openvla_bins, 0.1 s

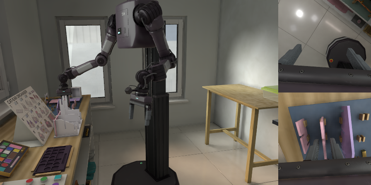R -600 90 1652, 3 97 22, -98 7 -16, 26. L -2 132 982, -10 99 11, -64 -15 75, 110. Base. Camera 1251, -3 -97 -22

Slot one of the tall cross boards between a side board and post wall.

128 128 128 128 128 128 1 128 128 128 128 128 128 255 128 128 128
